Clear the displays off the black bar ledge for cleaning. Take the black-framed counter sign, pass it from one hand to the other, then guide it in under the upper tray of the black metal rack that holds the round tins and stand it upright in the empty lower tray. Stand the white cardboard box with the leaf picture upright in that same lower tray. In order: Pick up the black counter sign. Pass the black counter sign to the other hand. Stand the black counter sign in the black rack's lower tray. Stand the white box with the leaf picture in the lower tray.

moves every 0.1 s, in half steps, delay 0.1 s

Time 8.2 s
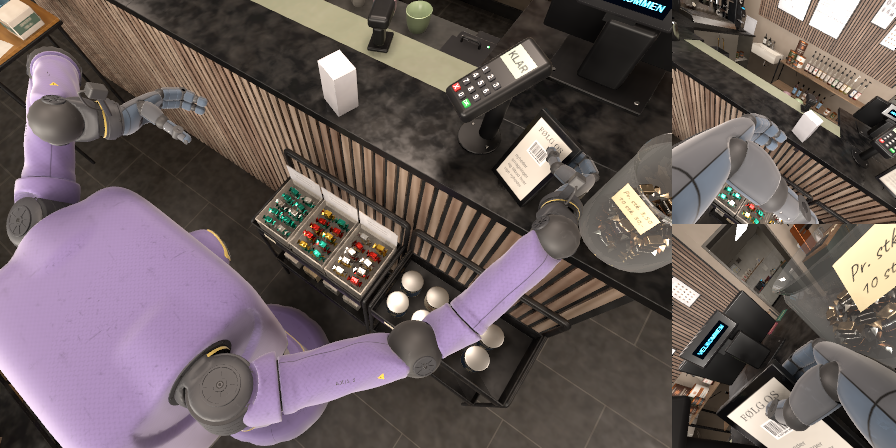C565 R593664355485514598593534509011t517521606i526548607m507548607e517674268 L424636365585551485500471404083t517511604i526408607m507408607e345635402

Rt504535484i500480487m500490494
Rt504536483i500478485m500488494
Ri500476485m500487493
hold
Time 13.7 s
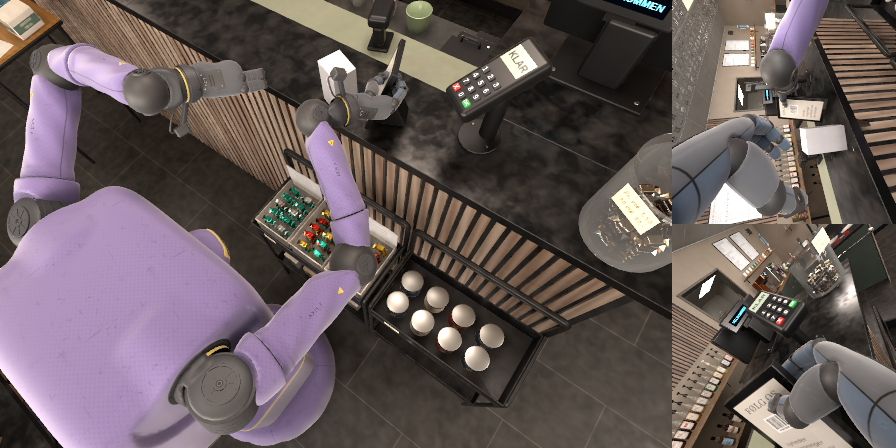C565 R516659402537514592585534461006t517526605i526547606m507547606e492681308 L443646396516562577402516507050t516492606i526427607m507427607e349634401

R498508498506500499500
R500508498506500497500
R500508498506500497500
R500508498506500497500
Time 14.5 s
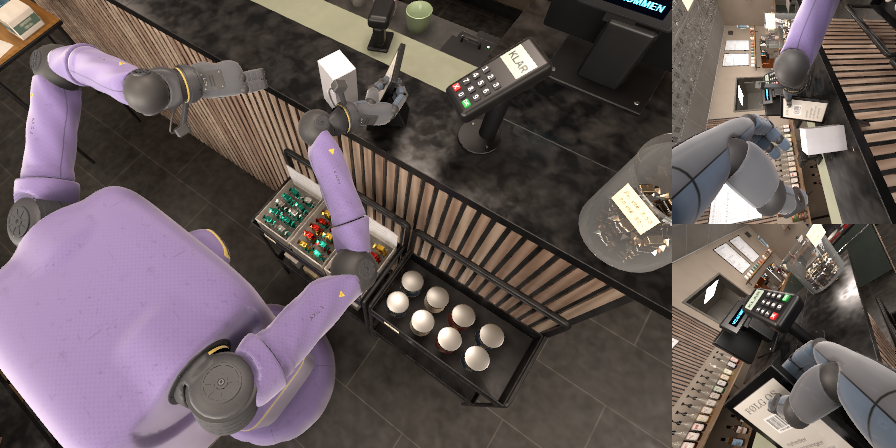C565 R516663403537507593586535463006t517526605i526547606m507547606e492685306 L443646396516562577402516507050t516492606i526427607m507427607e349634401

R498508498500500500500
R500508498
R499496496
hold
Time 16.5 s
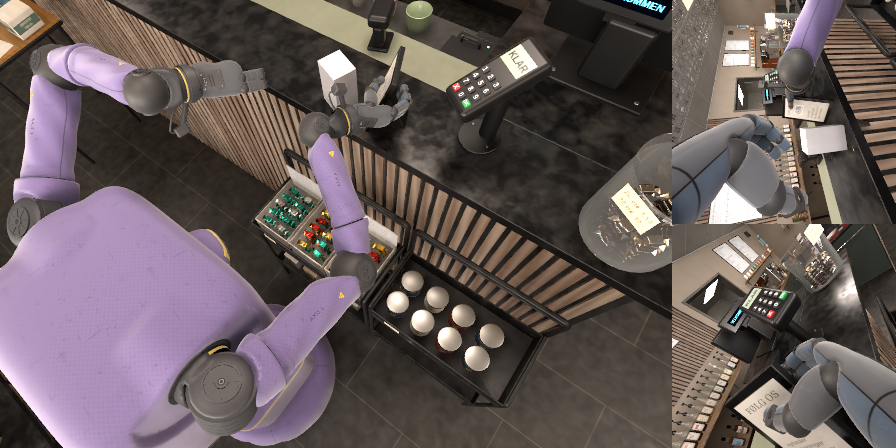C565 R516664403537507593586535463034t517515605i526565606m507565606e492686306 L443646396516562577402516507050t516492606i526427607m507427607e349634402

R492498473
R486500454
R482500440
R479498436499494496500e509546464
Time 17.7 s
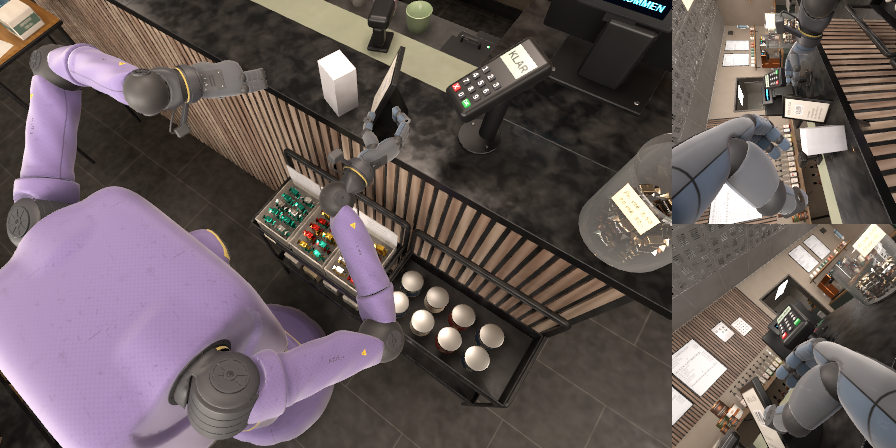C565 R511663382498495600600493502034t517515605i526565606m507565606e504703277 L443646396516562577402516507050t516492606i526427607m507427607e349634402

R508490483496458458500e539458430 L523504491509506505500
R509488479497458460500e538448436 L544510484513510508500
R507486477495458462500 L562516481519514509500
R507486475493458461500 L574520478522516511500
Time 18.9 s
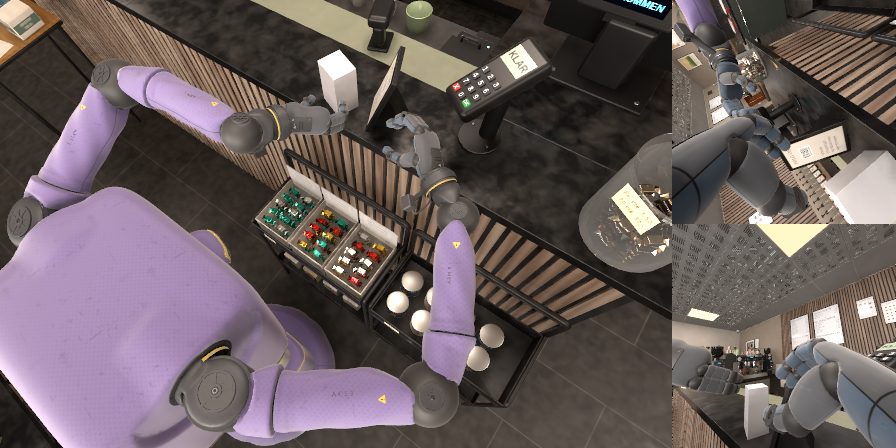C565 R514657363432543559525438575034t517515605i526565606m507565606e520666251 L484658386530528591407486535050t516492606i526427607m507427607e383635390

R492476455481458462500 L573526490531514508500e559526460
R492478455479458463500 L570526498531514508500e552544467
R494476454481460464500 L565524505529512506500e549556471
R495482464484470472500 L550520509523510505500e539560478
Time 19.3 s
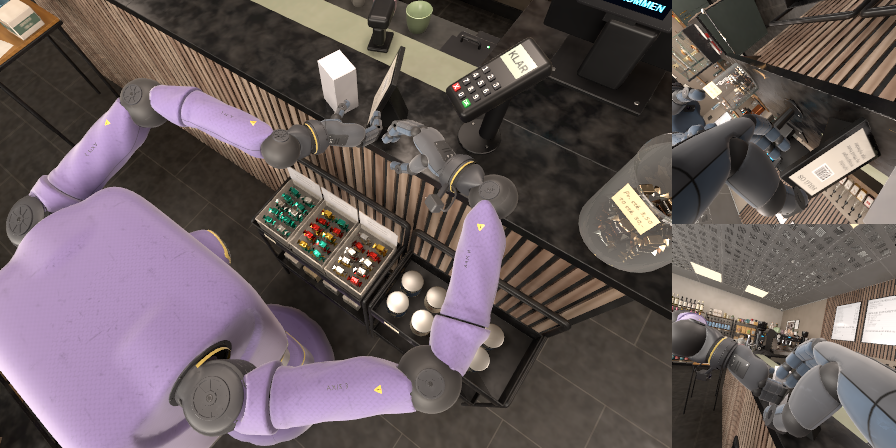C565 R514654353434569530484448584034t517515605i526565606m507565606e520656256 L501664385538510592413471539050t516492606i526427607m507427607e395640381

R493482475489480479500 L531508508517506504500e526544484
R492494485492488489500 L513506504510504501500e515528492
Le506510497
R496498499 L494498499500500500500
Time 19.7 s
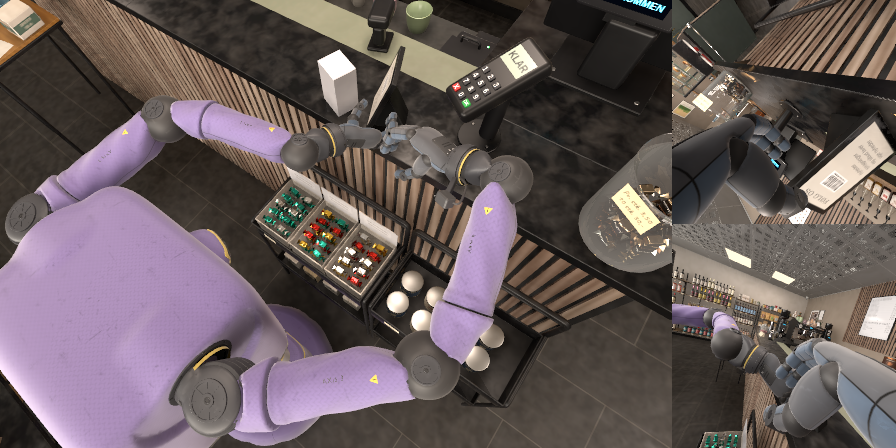C565 R514651348440578517466456583034t517515605i526565606m507565606e518650260 L508666386541501591415465539050t516492606i526427607m507427607e401649378

hold
hold
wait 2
R494496501 L496496501
R492496501 L494496503
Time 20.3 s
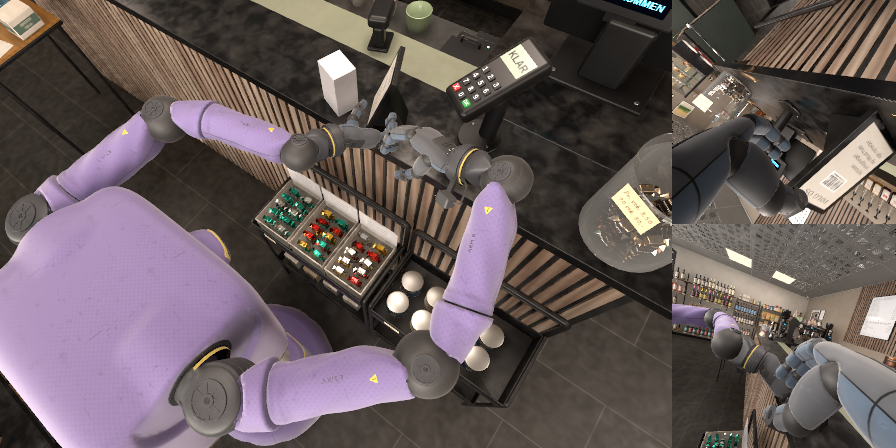C565 R514652348440578517466456583034t517515605i526565606m507565606e518650260 L508666386541501591415465539050t516492606i526427607m507427607e401649378

R492498501
R494498501
hold
hold
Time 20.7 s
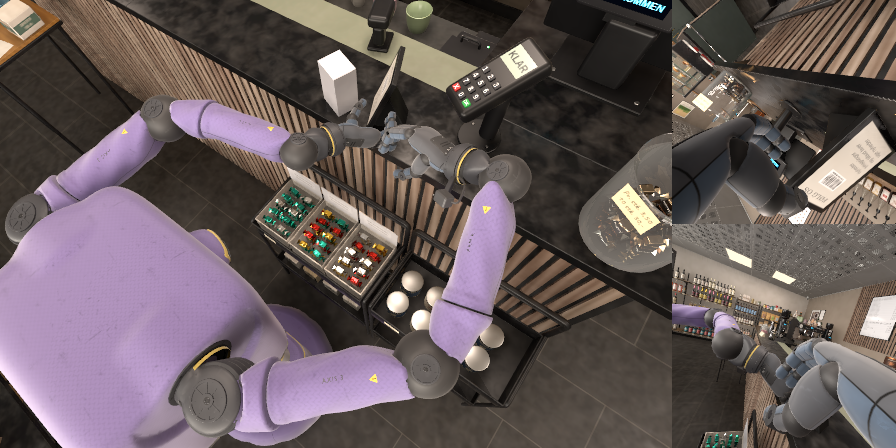C565 R513652348440578517466456583034t517515605i526565606m507565606e518650260 L508666386541501591415465539050t516492606i526427607m507427607e401649379

L503496506500498498500t500494500i500505500m500505500
L510494515500496498500e513516488
L520492530500496500500i500505500m500505500e518528483
L526492541500494500500t500496500i500505500m500505500
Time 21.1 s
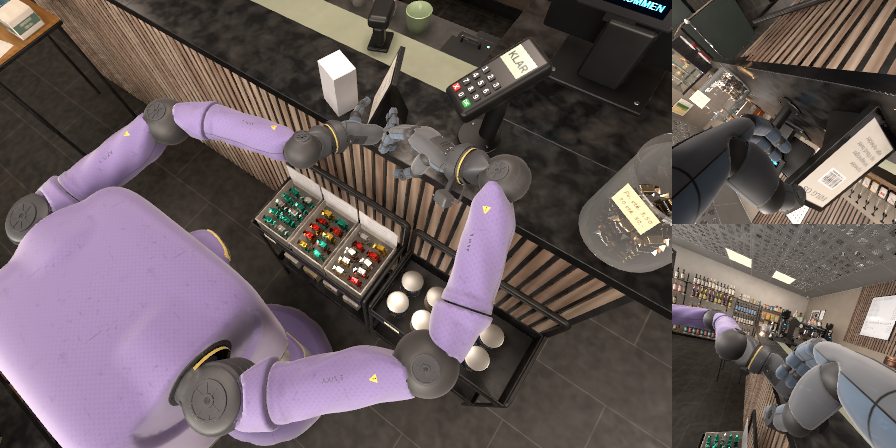C565 R513652348440578517466456583034t517515605i526565606m507565606e518650260 L510665389539501592414465537041t517488606i526431607m507431607e402650378

L525494549t500496500i500505500m500505500
L521496548i500505500m500505500
L511498539500500500500t500496500i500505500m500505500
L505498525t500496500i500505500m500505500
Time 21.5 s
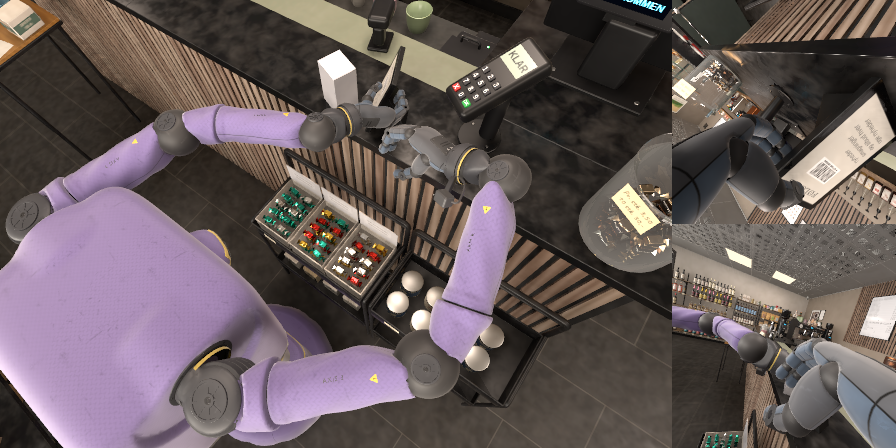C565 R513652348440578517466456583034t517515605i526565606m507565606e518650260 L516665399537501593413465535032t517484606i526437607m507437607e406654373

L500496512t500496500i500505500m500505500
Lt500496500i500505500m500505500
Lt500496500i500505500m500505500
Lt500496500i500505500m500505500
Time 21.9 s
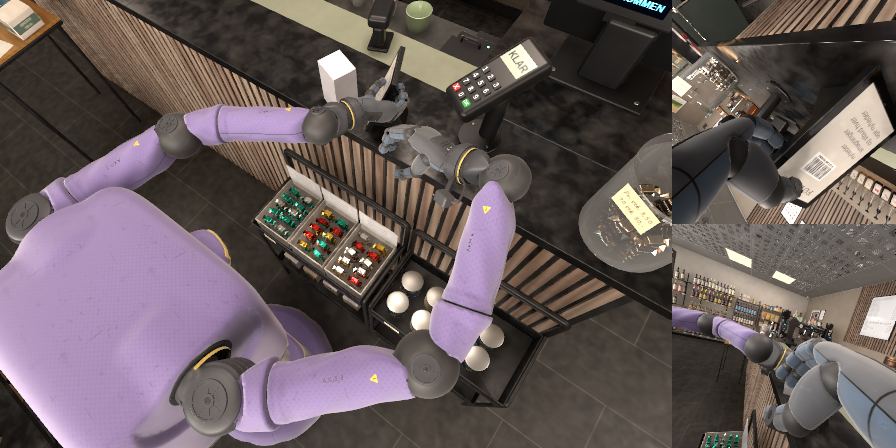C565 R513652348440578517466456583034t517515605i526565606m507565606e518650260 L517664401537501593413465535021t517480606i526443607m507443607e407654372

Lt500496500i500505500m500505500
Lt500495500i500505500m500505500
Lt500495500i500505500m500505500
Lt500495500i500505500m500505500
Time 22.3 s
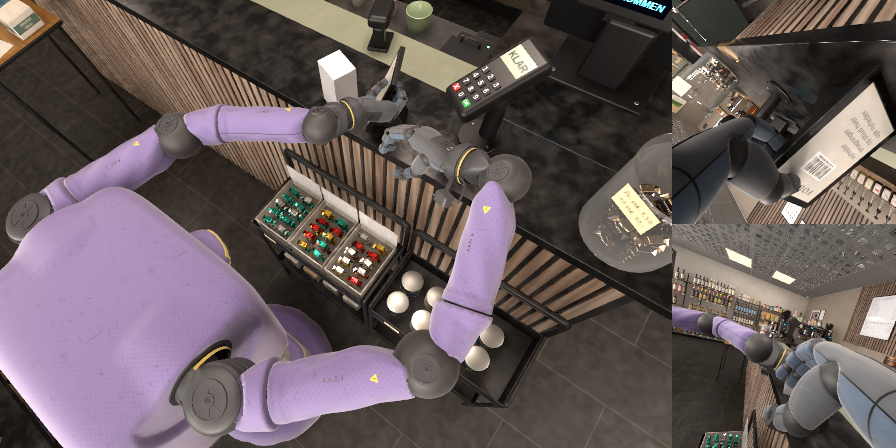C565 R513652348440578517466456583034t517515605i526565606m507565606e518650260 L516664401537501593413465535011t517475606i526449607m507449607e407654372

Lt500493498i500505498m500503499
Lt502480492i500513493m500507496
Lt504468484i500520487m500511493
Lt504466482i500522485m500512493
L496498499t504466483i500523486m500513494
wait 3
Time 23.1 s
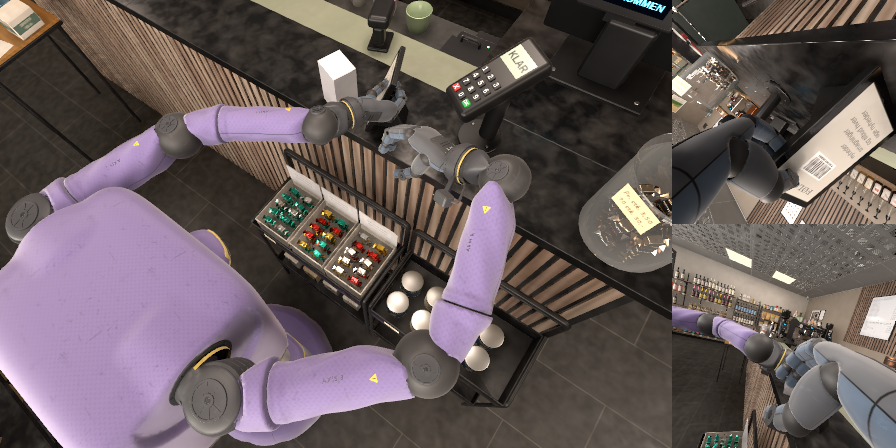C565 R513652348440578517466456583034t517515605i526565606m507565606e518650260 L516664401537501593413466535006t517472605i526451606m507451606e407654372

Rt500493500i500506500m500506500 L498492498
Rt500492500i500508500m500508500 L498486498
L497472494500504500500
L492460487500510500500
L480452470502522498500
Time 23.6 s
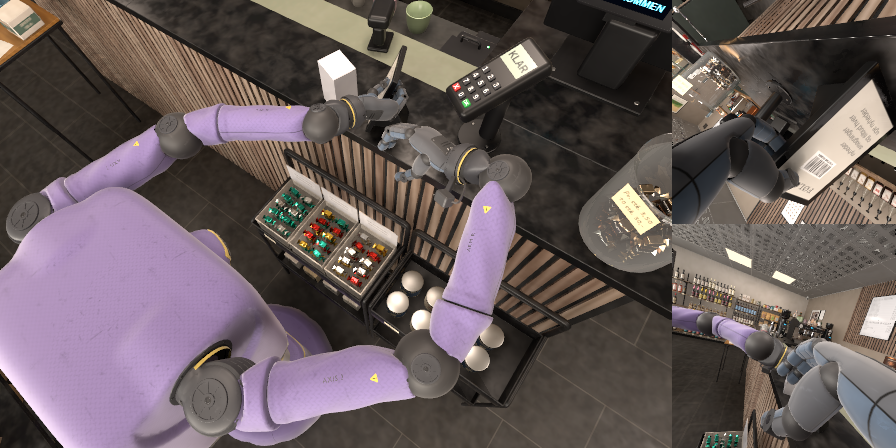C565 R514652348440578517466456583047t517509605i526572606m507572606e518650260 L517662401538502592414465536006t517472605i526451606m507451606e407653371

L467456454502532498500
L455470437502538500500e444478562
L449480422502540500500e445484556
L444494413502542500500e445494552
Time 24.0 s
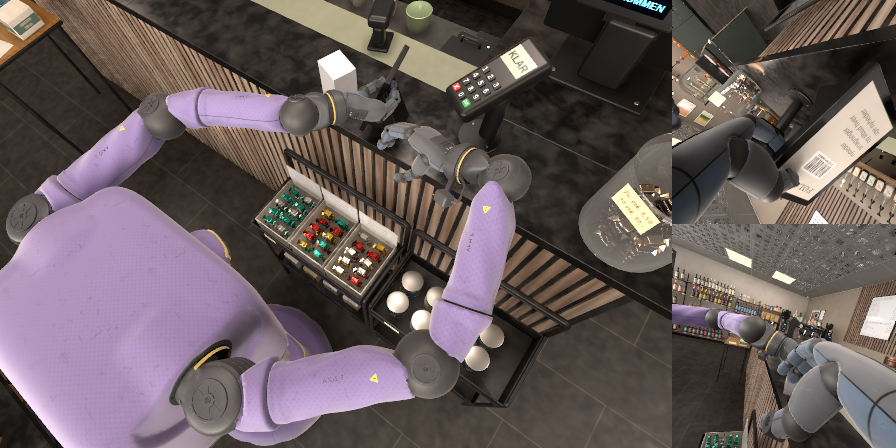C565 R513652349440578517466456583050t517508605i526573606m507573606e518650260 L512655392557501582423465553006t517472605i526451606m507451606e398648382

L439504409502542500500e450500545
L437518412502540502500e453504539
L438528416503538504500
L439538420505536505500
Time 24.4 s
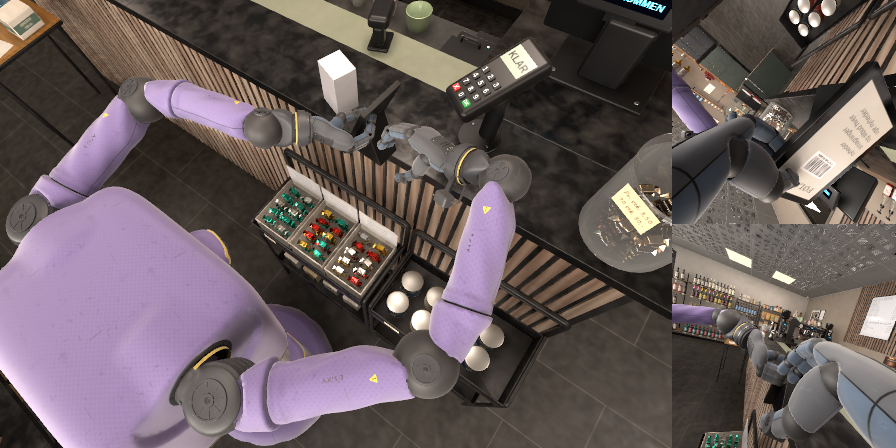C565 R513652348440578517466456583050t517508605i526573606m507573606e518650260 L501656372579501562442464573006t517472605i526451606m507451606e386648391

L441550423505536505500
R492504501 L444554431505534507500
R486510502 L447554439505530507500
R478520503 L457542453505522505500
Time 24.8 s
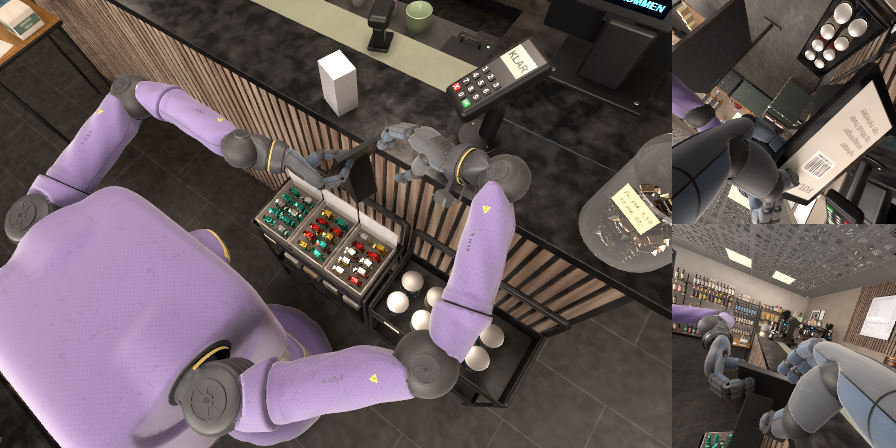C565 R513652349440578517466456583050t517508605i526573606m507573606e518650260 L490667355592503540465459584006t517472605i526451606m507451606e380651396

R475526505 L472530470505514503500
R476524505 L486512484502508502500
R482516502 L493502495
hold
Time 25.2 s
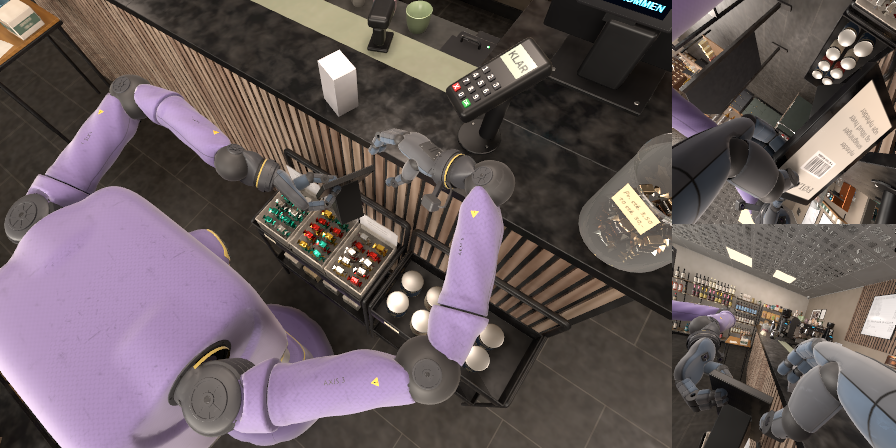C565 R509657350440578517466456583050t517508605i526573606m507573606e519652258 L484674348596505529476457587006t517472605i526451606m507451606e378653398

R494500501502500500500
hold
hold
R490502501t500507500i500495500m500495500
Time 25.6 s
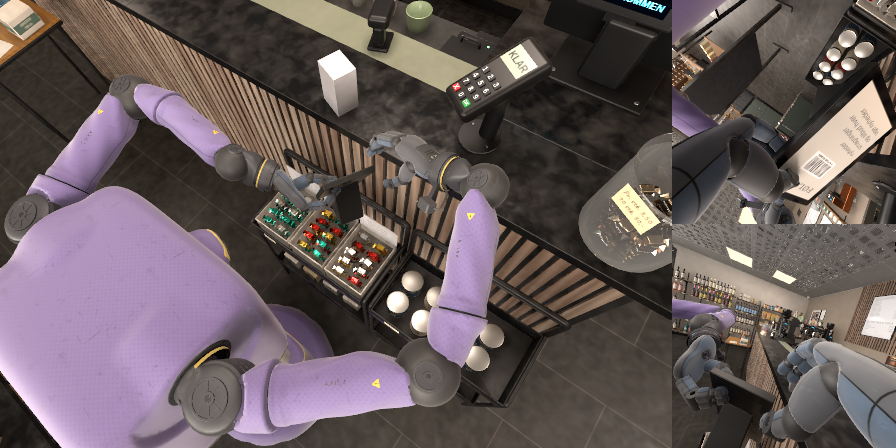C565 R508659350440578517466456583050t517508605i526573606m507573606e519653258 L484674348596505528477457587006t517472605i526451606m507451606e378652398

R481510507498500500500
R471522512496502501500i500495500m500495500
R462530515496502501500t500504500i500495500m500495500
R459536514t500503500i500495500m500495500
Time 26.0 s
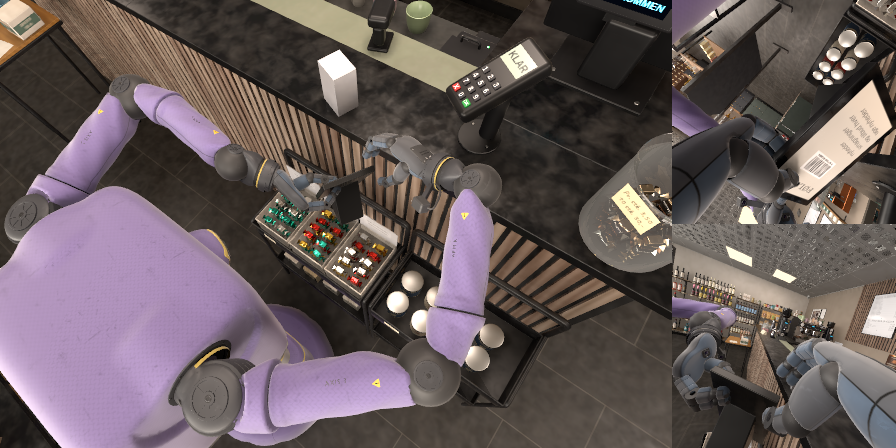C565 R505661351440578517467457584039t517514605i526568606m507568606e519654258 L484674348596505528477457587006t517472605i526451606m507451606e378652398

R463538511t500503500i500495500m500495500
R471530506t500503500i500496500m500496500
R478518503t500503500i500496500m500496500
R488506502t500503500i500496500m500496500
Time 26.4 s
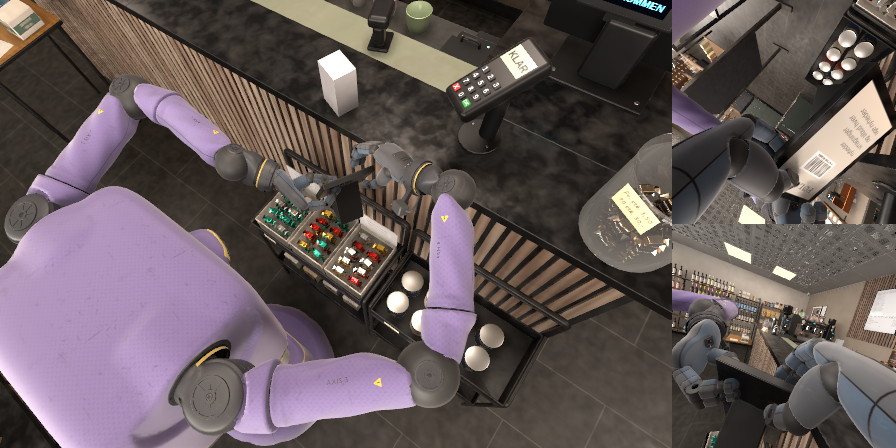C565 R498669354440578516467457584030t517517605i526563606m507563606e520657257 L484674348596505528477457587006t517472605i526451606m507451606e378652398

Rt500504500i500496500m500496500
Ri500496500m500496500
Rt500504500i500496500m500496500
Rt499504500i500496500m500496500
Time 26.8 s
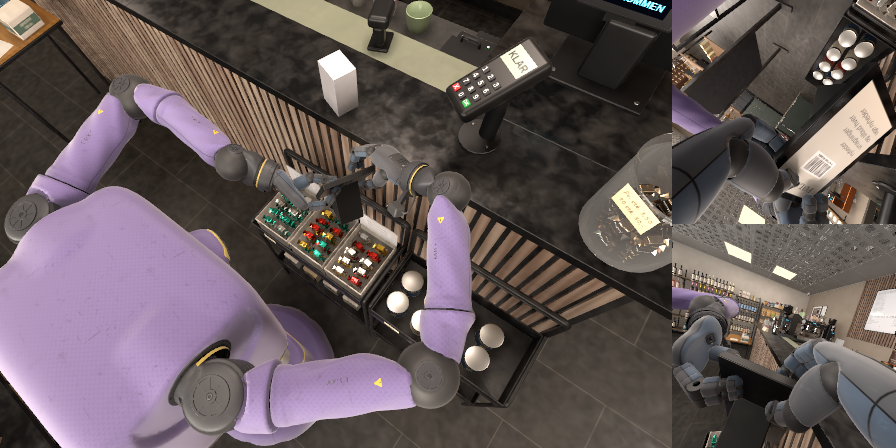C565 R497671354440578516467457584021t517521605i526558606m507558606e520657257 L484674348596505528477457587006t517472605i526451606m507451606e378652398

Rt499504500i500496500m500496500
Rt500504500i500496500m500496500
R496498499t500504500i500496500m500496500
Rt500504500i500496500m500496500
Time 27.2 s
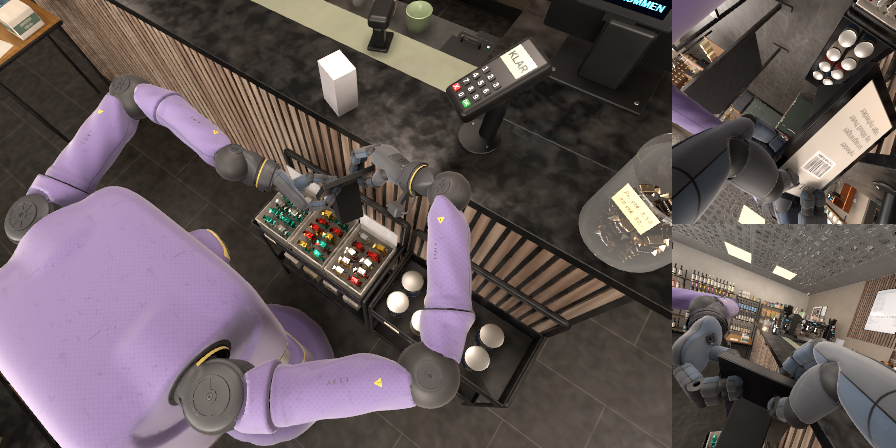C565 R497671354440578516467457584011t517525605i526552606m507552606e520657257 L484674348596505528477457587006t517472605i526451606m507451606e378652398

Rt500499500i500496500m500498500
Rt501508498i500496498m500498499
Rt502522492i500488494m500494497
Rt504533484i500480488m500490495
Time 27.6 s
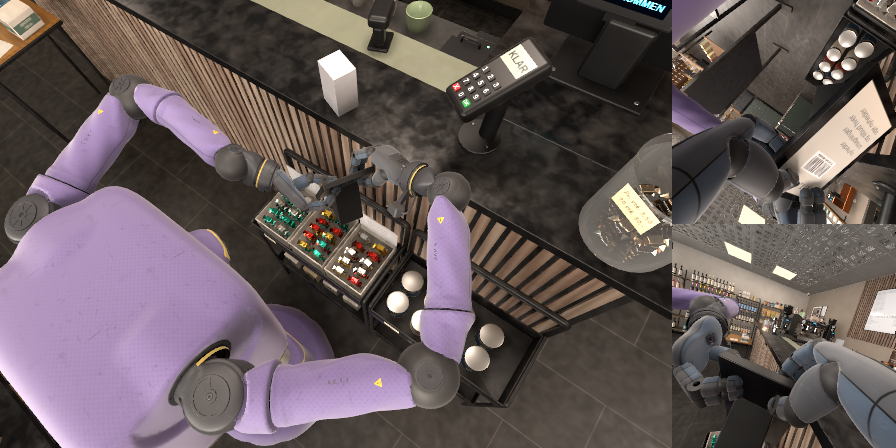C565 R497671354440578516467457584008t517526606i526550606m507550606e520657257 L484674348596506528477457587006t517472605i526451606m507451606e378652398

Rt504533483i500478487m500488494
Rt505533483m500487494
Ri500477486
hold
L496498499t502474489i500518490m500510495
Lt501491497i500506497m500504498
Lt500501500i500499500m500499500
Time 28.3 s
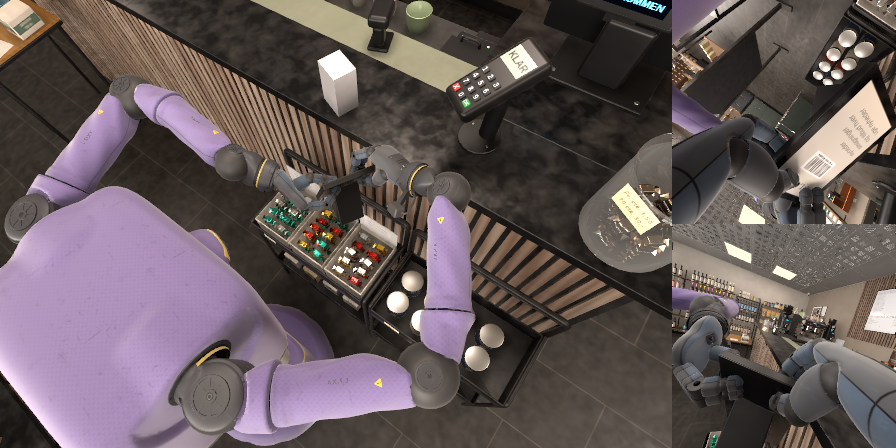C565 R497671354440578516467457584005t517529605i526550606m507550606e520657257 L484674348596505528477457587006t517472605i526451606m507451606e378653398

Lt500503500i500497500m500497500
Lt500504500i500495500m500495500
Lt499513499i500485499m500485499
Lt500511500i500484499m500488500
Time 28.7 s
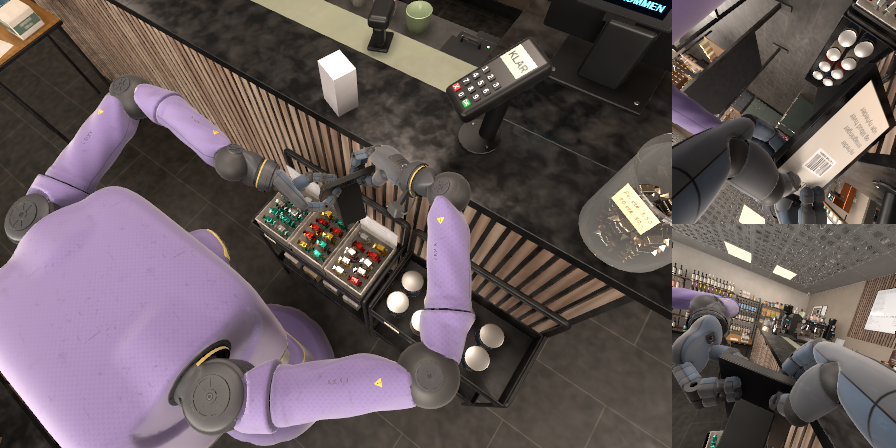C565 R497671354440578516467458584005t517529605i526550606m507550606e520657257 L484674348596505528477457587015t517476605i526446607m507446607e378653398

Lt500507500i500491500
Li500498500
hold
L496498499t500499500
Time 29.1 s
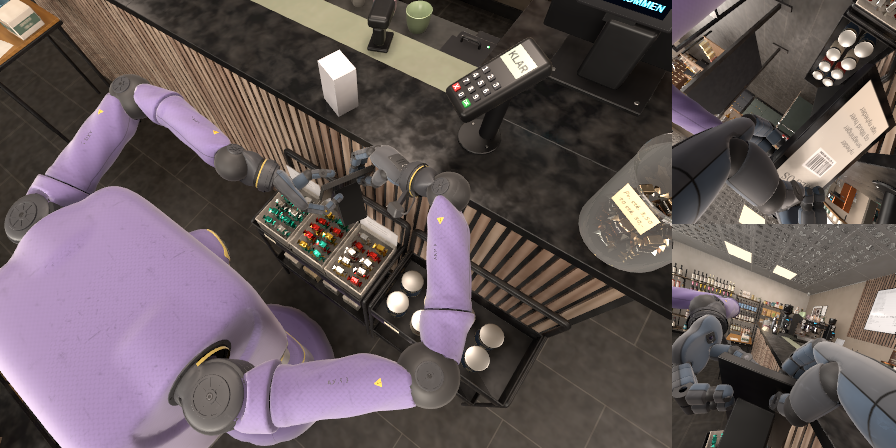C565 R497671354440578516467458584005t517529605i526550606m507550606e520657257 L484674348596505528477456587035t517485605i526435607m507435607e378653398

L485498494
L470496490
L450496487
R498498498 L435496485500504498500
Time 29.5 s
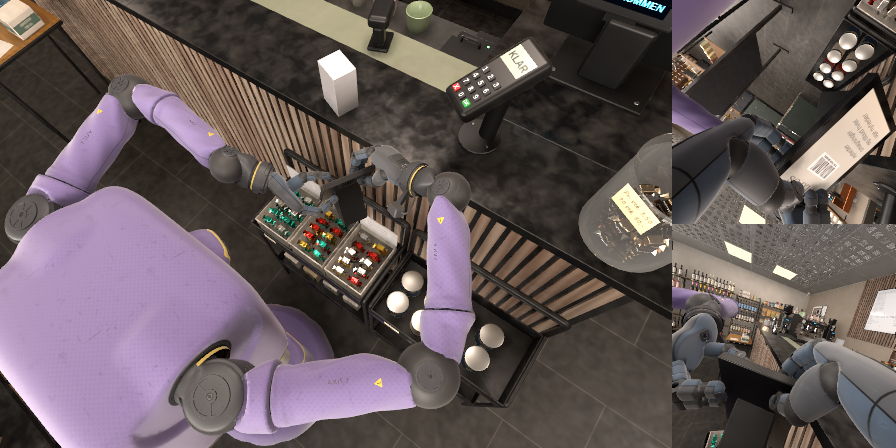C565 R497671354440578516467457584005t517529605i526550606m507550606e520657257 L480674346596505528477456587034t517484605i526435607m507435607e376653399

R503510490498498498500 L431498497499510492500
R513526476 L435502515500516484500
R527552458498500498500 L442506532499522476500
R537572443497498496500 L445506544498526472500
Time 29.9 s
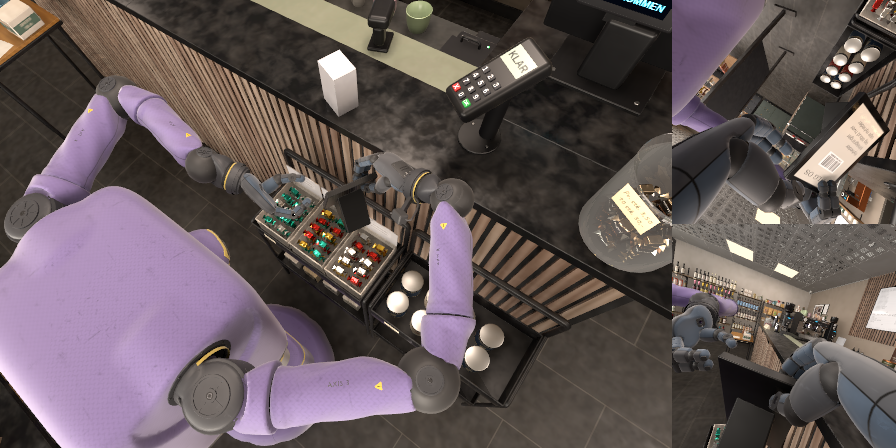C565 R500675351440579515466459585005t517529605i526550606m507550606e520659256 L467674347598498520481459589034t517484605i526435607m507435607e365658404

R543584432495498497500 L448506551498526472500
R543586428495498497500 L449506555500524474500
R542588426497500496500 L448506562500522474500
R540588424497500496500 L446504564499522476500
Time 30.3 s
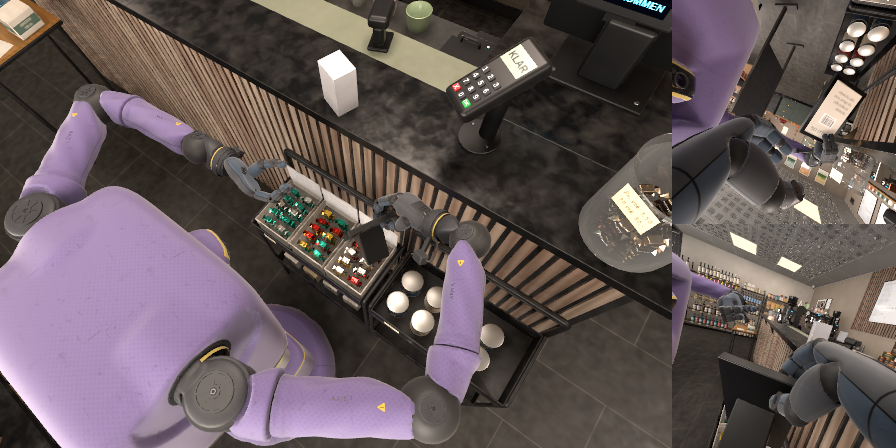C565 R509694336443581512464462585005t517529605i526550606m507550606e520665245 L456675358598478502490462592034t517484605i526435607m507435607e345666407

R538586422498502498500 L445500568500522482500
R536586420498502498500 L441494573502522488500
R535586418498502498500 L436488575505522493500
R533586419498504500500 L430482578508522499500
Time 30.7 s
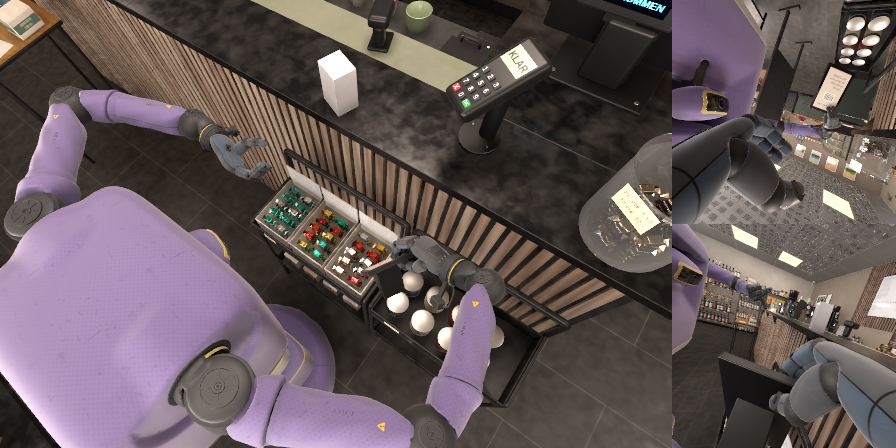C565 R519714320444582512465463586005t517529605i526550606m507550606e518671236 L444675373593466486500463593034t517484605i526435607m507435607e330666407

R531584415498506500500 L426476581509524505500
R529584413498506500500 L422472579510524511500
R524582410500506500500 L420470578512522515500e473464492
R520582408500508502500 L421468571512520516500e487468494
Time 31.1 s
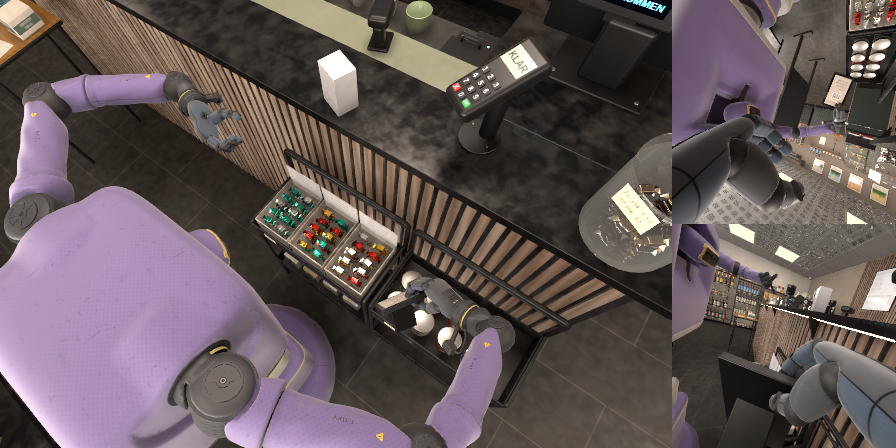C565 R526733302445582514469464588005t517529605i526550606m507550606e516675229 L427671389591472469517457589034t517484605i526435607m507435607e321659405

R518580407498510502500 L437472555508516515500e495476495
R513578405498510500500 L458480536505512509500
R507578402498512500500 L478488517
R503576401498512500500 L492494503500502502500
